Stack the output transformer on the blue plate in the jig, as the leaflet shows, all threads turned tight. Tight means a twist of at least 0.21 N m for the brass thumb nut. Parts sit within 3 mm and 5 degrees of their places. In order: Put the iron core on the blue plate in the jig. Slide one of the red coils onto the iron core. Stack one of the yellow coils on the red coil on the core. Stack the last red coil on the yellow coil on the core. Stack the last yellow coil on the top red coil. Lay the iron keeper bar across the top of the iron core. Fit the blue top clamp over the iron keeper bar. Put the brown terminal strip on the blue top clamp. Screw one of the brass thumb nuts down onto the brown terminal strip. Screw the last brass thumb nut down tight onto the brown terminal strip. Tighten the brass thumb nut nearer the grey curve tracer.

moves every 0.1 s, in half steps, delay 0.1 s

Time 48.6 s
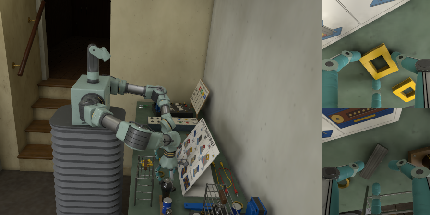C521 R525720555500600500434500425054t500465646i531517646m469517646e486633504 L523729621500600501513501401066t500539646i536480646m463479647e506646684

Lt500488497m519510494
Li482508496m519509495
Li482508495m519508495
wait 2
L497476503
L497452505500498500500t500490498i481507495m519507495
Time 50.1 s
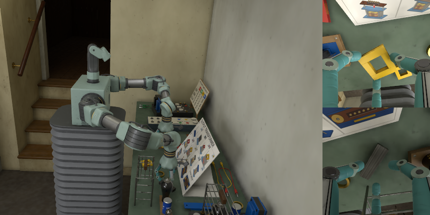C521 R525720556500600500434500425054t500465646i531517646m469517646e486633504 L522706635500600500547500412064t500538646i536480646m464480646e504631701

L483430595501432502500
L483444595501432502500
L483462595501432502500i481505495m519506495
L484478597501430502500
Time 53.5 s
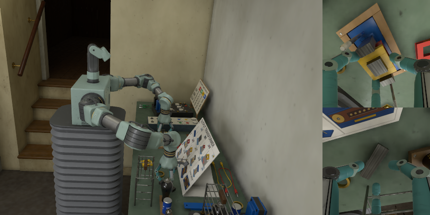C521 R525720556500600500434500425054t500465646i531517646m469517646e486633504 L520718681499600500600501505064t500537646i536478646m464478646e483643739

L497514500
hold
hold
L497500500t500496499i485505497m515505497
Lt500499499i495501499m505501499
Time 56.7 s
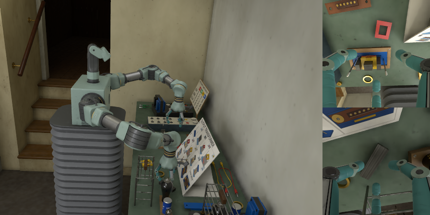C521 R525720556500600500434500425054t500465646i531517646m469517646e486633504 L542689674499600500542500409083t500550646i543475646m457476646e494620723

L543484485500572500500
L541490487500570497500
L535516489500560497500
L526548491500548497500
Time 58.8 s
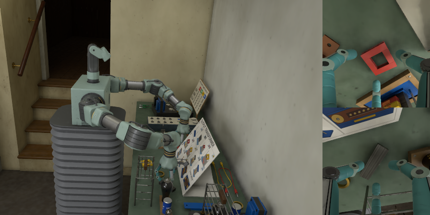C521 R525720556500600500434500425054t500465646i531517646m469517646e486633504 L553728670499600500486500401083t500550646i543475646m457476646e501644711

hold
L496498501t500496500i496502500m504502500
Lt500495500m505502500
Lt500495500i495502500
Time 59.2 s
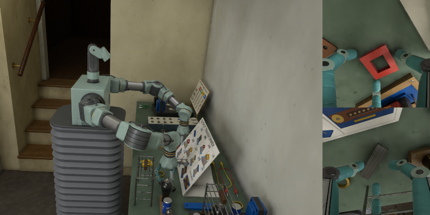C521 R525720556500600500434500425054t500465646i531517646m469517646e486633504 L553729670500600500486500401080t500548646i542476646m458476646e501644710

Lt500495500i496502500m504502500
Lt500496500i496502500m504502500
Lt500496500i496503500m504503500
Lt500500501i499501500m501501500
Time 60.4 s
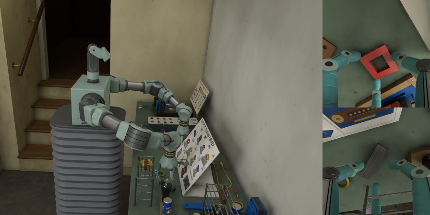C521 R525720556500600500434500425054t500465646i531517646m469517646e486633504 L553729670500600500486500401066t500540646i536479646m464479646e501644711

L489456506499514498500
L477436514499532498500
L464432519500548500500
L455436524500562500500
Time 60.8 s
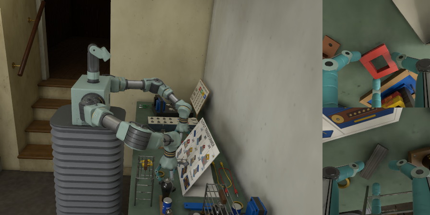C521 R525720556500600500434500425054t500465646i531517646m469517646e486633504 L550721672500600500472500404066t500540646i536480646m464479646e499638715

L452442527501570502500
L452448527500572500500i482507496
L452448527500572500500
L452452527500572500500
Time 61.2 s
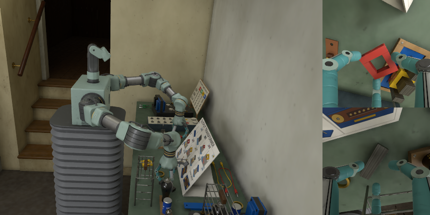C521 R525720556500600500434500425054t500465646i531517646m469517646e486633504 L543713676500600500436500423065t500540646i536480646m463480646e495630723

L451454528501572502500
L451464528501574502500m518507496
L451472528501572502500
L452484527500572500500
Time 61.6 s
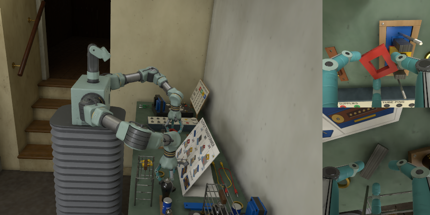C521 R525720556500600500434500425054t500465646i531517646m469517646e486633504 L535707680500600500410500456065t500539646i536479646m463480646e490624730

L455492524498568501500
L463498521498558501500
L470500514500544500500m519507495
L482498510500526500500
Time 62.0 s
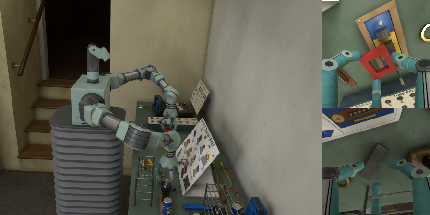C521 R525720556500600500434500425054t500465646i531517646m469517646e486633504 L529706684500600500401500489065t500539646i536479646m464480646e486622735

hold
hold
L497498500
Li481507495m519506495
hold
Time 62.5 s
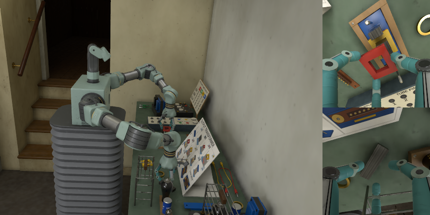C521 R525720556500600500434500425054t500465646i531517646m469517646e486633504 L528706684500600500400500494065t500539646i536479646m464479646e486622735

hold
L484502493
L470508486500500497500
L463512484
L469514487
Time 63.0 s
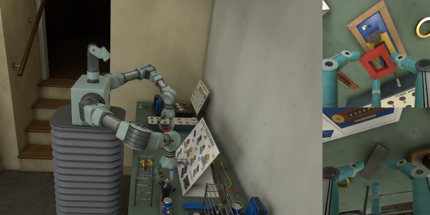C521 R525720556500600500434500425054t500465646i531517646m469517646e486633504 L525708683501600500400501495065t500539646i536479646m464479646e485623736

L481516493499500498500
L491520495
L496528498
L497534500
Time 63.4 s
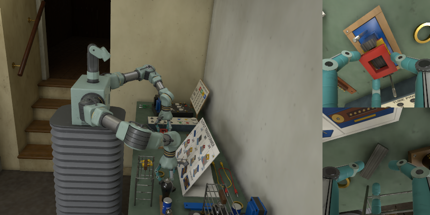C521 R525720556500600500434500425054t500465646i531517646m469517646e486633504 L523711682501600500400501495065t500539646i536479646m464479646e485625736

L498534501t500491498i480506495m520506495
L498528501
L498516501
hold
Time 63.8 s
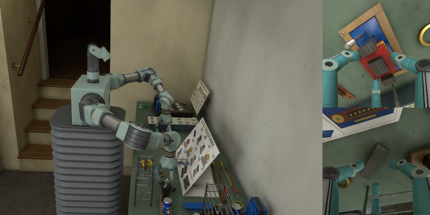C521 R525720556500600500434500425054t500465646i531517646m469517646e486633504 L523717682501600500400501494065t500539646i536479646m464479646e486628736

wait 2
Lt500496499i490503498m510503498
Lt500501500i499500500m500501500
Lt500502500i501499500m499499500
Lt500503500i502499500m498499500
Lt500504500i503498500m497498500
Lt500507500i505497500m495497500
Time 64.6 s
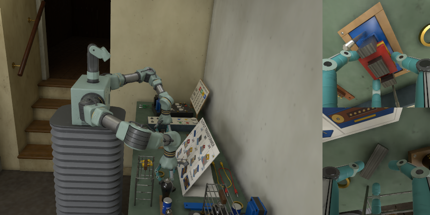C521 R525720556500600500434500425054t500465646i531517646m469517646e486633504 L523717682501600500400501495071t500541646i539478646m461478646e486628735

Lm496497500
Li502499500m498499500
L497498500
hold
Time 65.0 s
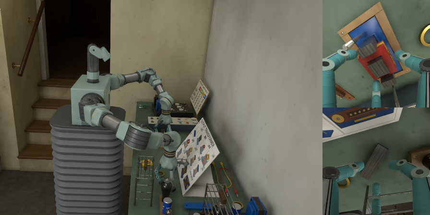C521 R525720556500600500434500425054t500465646i531517646m469517646e486633504 L523717682501600500400501494081t500548646i542475646m458476646e486628735

L497488500t500501501
L497468500
L494446492500494500500t500502500m499499500
L489432481500484500500t500501500
L482436460500468500500
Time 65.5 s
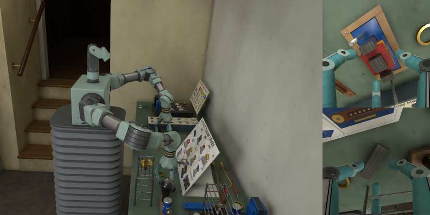C521 R525720556500600500434500425054t500465646i531517646m469517646e486633504 L522712681501600500400501493082t500549646i542475646m457476646e486626736

L474454438500452500500
L470476423498440501500
L467492413498434501500
L466504412498432501500
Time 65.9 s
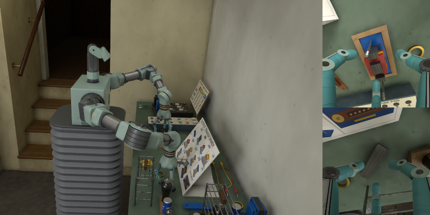C521 R525720556500600500434500425054t500465646i531517646m469517646e486633504 L518705669501600500407501462083t500549647i542475646m457475646e489623730

L464514413498432501500
L464520413498432501500
L465522414498432501500
L464524413500432500500
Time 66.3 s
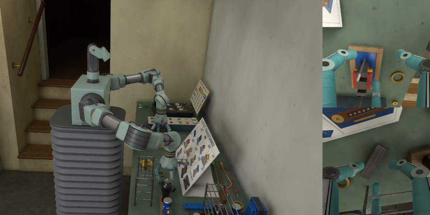C521 R525720556500600500434500425054t500465646i531517646m469517646e486633504 L513708655500600500429500430083t500549647i542475646m457475646e496628720

L464524413500432500500
L464524413500432500500
L465524414498430501500
L465524414498430501500
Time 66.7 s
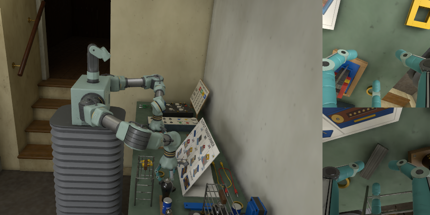C521 R525720555500600500434500425054t500465646i531517646m469517646e486633504 L507712640500600500460500408083t500549647i542475646m457475646e502636708

L465524414498430501500
L465524414500432500500
L465524414500432500500
L465524417500434500500
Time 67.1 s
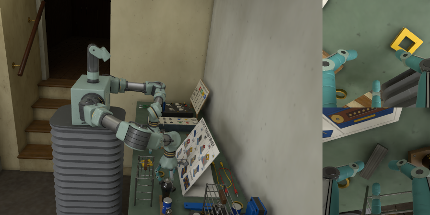C521 R525720555500600500434500425054t500465646i531517646m469517646e486633504 L502717626500600500499500400083t500549647i542475646m457475646e505644694

L468522420500436500500
L472518432499446498500e500548435
L479512450499460498500e497540450
L484508469499474498500
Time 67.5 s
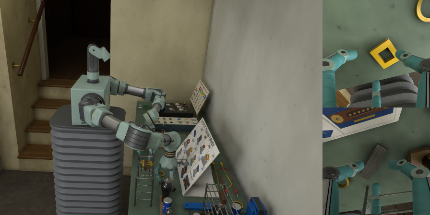C521 R525720555500600500434500425054t500465646i531517646m469517646e486633504 L497720614500600500531500405083t500549647i542475646m457475646e506652682

hold
hold
hold
L498496501498500501500
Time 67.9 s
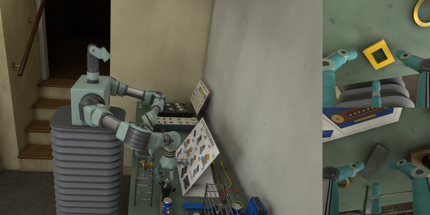C521 R525720556500600500434500425054t500465646i531517646m469517646e486633504 L496721612500600500537500407083t500549647i542475646m457475646e505654681

hold
hold
L498516501
L498534501
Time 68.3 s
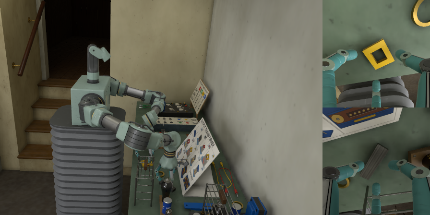C521 R525720556500600500434500425054t500465646i531517646m469517646e486633504 L496721611500600500537500407083t500549647i542475646m457475646e505654681

L497546503
L497544503
L498528501
L498514501
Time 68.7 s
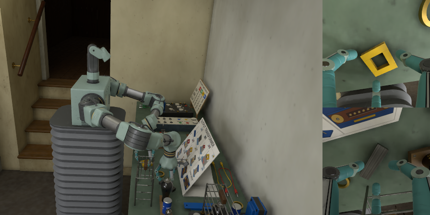C521 R525720555500600500434500425054t500465646i531517646m469517646e486633504 L496729612499600500537500407083t500549647i542475646m457475646e504659681

hold
Lt500496500i496502500m504502500
L497498503t500495500i496503500
Lt500495500i496503500m504502500
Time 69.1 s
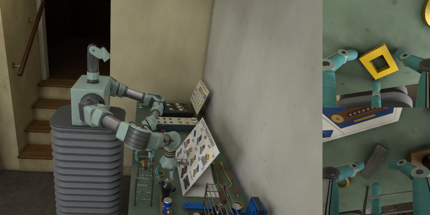C521 R525720555500600500434500425054t500465646i531517646m469517646e486633504 L496729611500600500537500407077t500546647i540477646m459476646e504660681

Lt500495500i496503500m504502500
Lt500495500i496502500m504502500
Lt500495500i496502500m504502500
Lt500499500i499500500m500501500
Lt500495499i493504499m507504499
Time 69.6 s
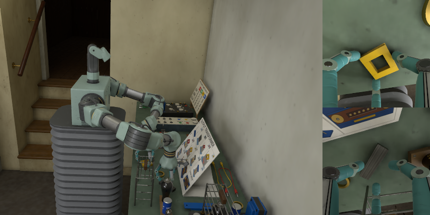C521 R525720555500600500434500425054t500465646i531517646m469517646e486633504 L496729612500600500537500407069t500542647i537479647m462478646e504660681

Lt500490498i486508497m514508497
Lt500486496i482511495m518510495
hold
Lt500487497
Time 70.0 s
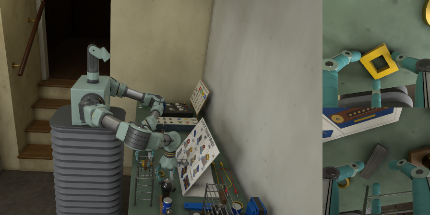C521 R525720555500600500434500425054t500465646i531517646m469517646e486633504 L496729612500600500537500407066t500540646i536481646m463479646e504660681

Li483507496m518510496
Lt500490498i482507496
Lm518508496
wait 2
L499476506500498500500
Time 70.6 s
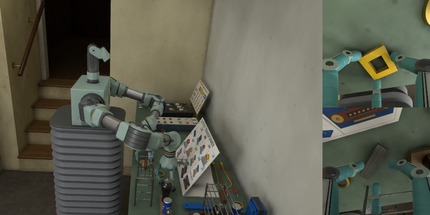C521 R525720556500600500434500425054t500465646i531517646m469517646e486633504 L496729612500600500537500407064t500538646i536481646m463480646e504660681

L502456514500494500500i481506495m519507495
L508434538500482500500
L514428564500468500500
L523424590500452500500
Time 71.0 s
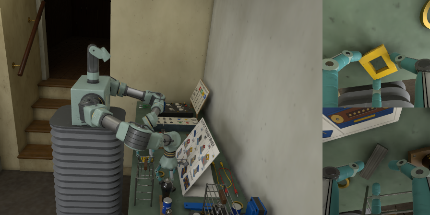C521 R525720555500600500434500425054t500465646i531517646m469517646e486633504 L497723615500600500541500409064t500538646i536480646m463480646e505656683

L526424606500444500500
L529422616500440500500
L530422618500438500500i481506495m520506495
L530422618500438500500
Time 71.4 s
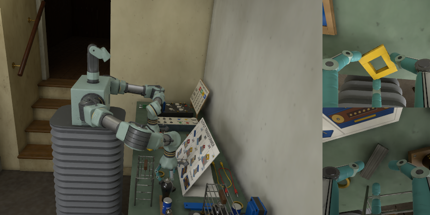C521 R525720556500600500434500425054t500465646i531517646m469517646e486633504 L503709634500600499571500429064t500538646i536480646m464480646e502647704

L529424616501438502500
L529424619501438502500e454468604
L530428621501436502500e448470600
L531444625500434500500e441474598
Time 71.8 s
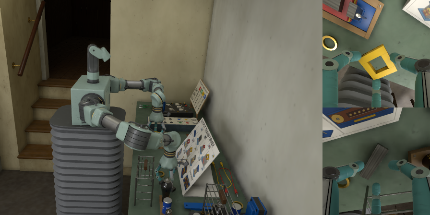C521 R525720555500600500434500425054t500465646i531517646m469517646e486633504 L508697653499600499591500459064t500538646i536480646m464479646e495641723

L531464625500434500500e436486595
L528490618500438500500t500492498i480505495m519506495e439500580
L525510602500446500500
L517542574501460502500
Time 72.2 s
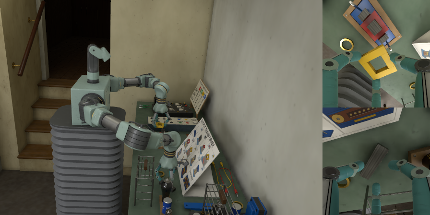C521 R525720556500600500434500425054t500465646i531517646m469517646e486633504 L513693673500600499600500494064t500537646i536480646m464479646e485640737

L510564546501474502500
L505568522
L499560508
L498536501
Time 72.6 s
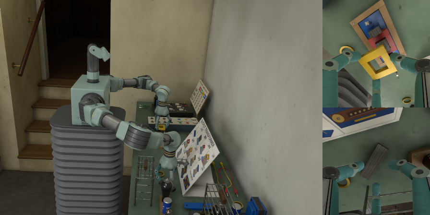C521 R525720556500600500434500425054t500465646i531517646m469517646e486633504 L515704679499600499600501505064t500537646i536480646m464479646e481646740

L497518500
L498502501500500497500t500493498i480505495m520505495
hold
hold
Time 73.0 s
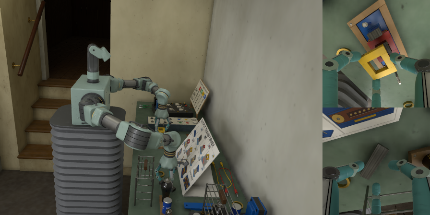C521 R525720556500600500434500425054t500465646i531517646m469517646e486633504 L515706679499600499600501505064t500537646i536480646m464479646e481648741

Lt500493499
L505500503i480505495m520505495
L520506512t500494499
L530512517
L527516517i480504495
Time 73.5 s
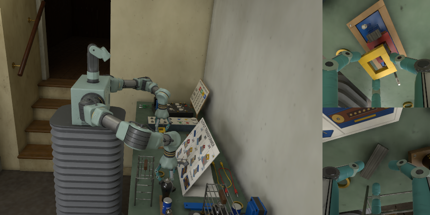C521 R525720556500600500434500425054t500465646i531517646m469517646e486633504 L516707680500600499600500505064t500537646i536479646m464479646e481648741

L516518510
L507520505
L500522500m520504495
L497524500
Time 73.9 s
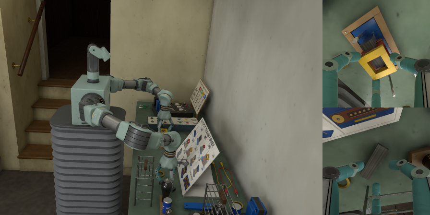C521 R525720556500600500434500425054t500465646i531517646m469517646e486633504 L520711682499600499600501505064t500537646i536479646m463479646e481650740

L497520500
Lt500495499
Lm521505495
hold
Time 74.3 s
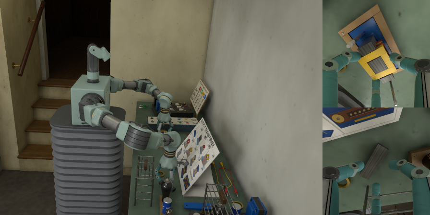C521 R525720556500600500434500425054t500465646i531517646m469517646e486633504 L520714682500600499600500505064t500537646i536479646m464478646e480652740

hold
Lt500497499i490502498m511502498
Lt500499500i499500500m500500501
Lt500502500i501499500m499499500
Lt500503500i502499500m498499500
Lt500504500i503498500m497498500
Lt500509500i506497500m494497500
Li505497500m495497500
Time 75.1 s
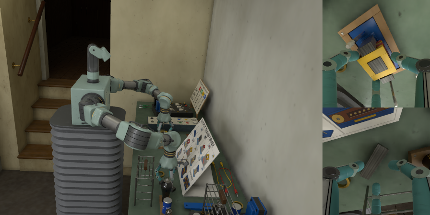C521 R525720556500600500434500425054t500465646i531517646m469517646e486633504 L520714682500600499600500505072t500541646i539477646m460477647e480652740

Li502499500m499499500
Lm501501500
Lt500501500
R498508501 L497488503
R500526500 L497470505
R503544500499502498500 L491450520
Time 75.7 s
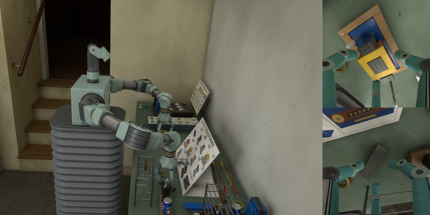C521 R525721556500600500434500425054t500465646i531517646m469517646e486634504 L520714682500600499600500505081t500548646i542475646m458476647e480651740

R502550499 L482436544
R500542500t500504500i496498500m504498500 L471432571
R496524501500500500500 L461432594
Rt500504500i496498500m504498500 L456436607
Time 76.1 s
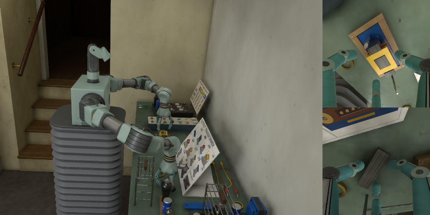C521 R526728555500600500434500425053t500466646i530517646m470517646e487637505 L518705687500600499600500505081t500548646i542475646m458476647e477646745

Rt500504500i496498500m504498500 L456438612
Rt500504500i496498500m504498500 L456440612
Rt500504500i496498500m504498500 L456440612
Rt500499500i496498500m504498500 L457442608503500500500
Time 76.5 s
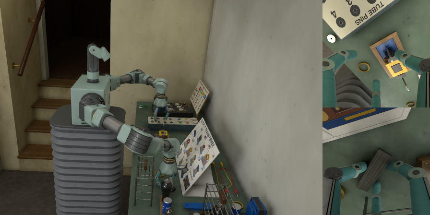C521 R526729556500600500434500425042t500471646i525514646m475515646e488638505 L511695705500600499600500505081t500548646i542475646m458476647e462639756

Ri496497500m504497500 L458444603
R499498498i501500500m504497500 L464450588
Rm504497500 L473462567
R500498500m505497500 L482474544
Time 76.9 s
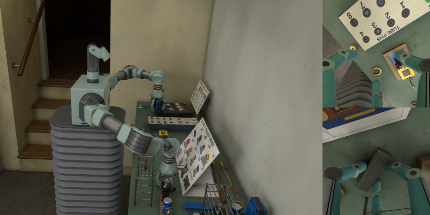C521 R526729556500600500434500425038t500470646i522513647m479513647e488638505 L504685724500600500600500505081t500548646i542475646m458476647e445633764

Ri498499499m501498499
Rt500508498i488493496m510493495
Rt500516494i479488490m519488489
Rt500521491i476486486m523485485
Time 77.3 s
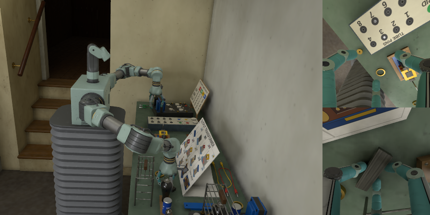C521 R526729556500600500434500425031t500471646i518512645m484511646e488638505 L503683729500600500600500505081t500548646i542475646m458476647e443633765

Rt500521491i485487490m517486488
Rt500524490i493488495m510486492
Ri496487497m507485494
R497486500t500522490i497486496m506484493 L497498500
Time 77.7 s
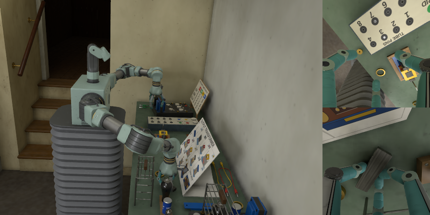C521 R526729556500600500434500425019t500472646i507510641m494510642e488638505 L503683728500600500600500505081t500548646i542475646m458476647e443633765

R497464500t500522491m505482493
R499434498
R500400500t500522490i497485495m504482493
R499374498t500523490i498485496
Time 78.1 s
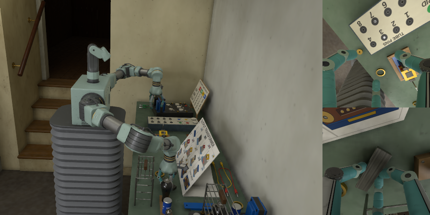C521 R526723556500600500434500425019t500471647i508509642m494509642e486634504 L503683728500600500600500505081t500548646i542475646m458476647e443633765

R497358500i499485495m503482493
R497358500
R497362503t500524489i501485496m502482493
R496382514500502500500m501481494
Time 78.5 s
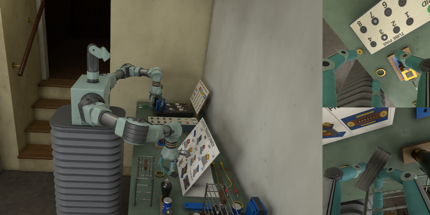C521 R526702556500600500434500425019t500471647i508509642m494509643e483623502 L503683729500600500600500505081t500548646i542475646m458476647e443633765

R494406531500506500500i502485497
R492436556500510500500
R489458587500516500500i503485497m500482494
R487476612500520500500
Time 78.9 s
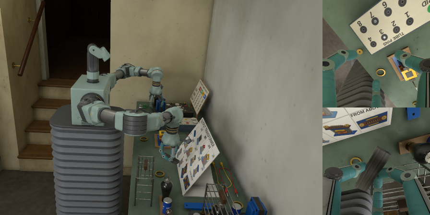C521 R525687561500600500431500428019t500470647i508508642m494508643e485616506 L503683728500600500600500505081t500548646i542475646m458476647e443633765

R485488632500524500500
R483498639500524500500
R481502640502526499500e572500612 L497496500
R481502640502526499500
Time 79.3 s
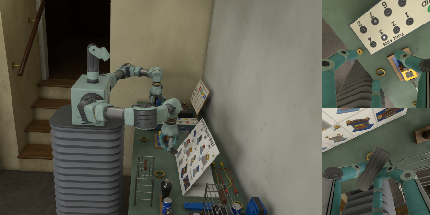C521 R524685583500600499422500437019t500470647i508508642m494508643e497615521 L503683729500600500600500505081t500548646i542475646m458476647e443633765

R482502637502526499500t500526488i503485497m499482495
R482502637502526499500
R482502637500526497500
R483502639502526499500
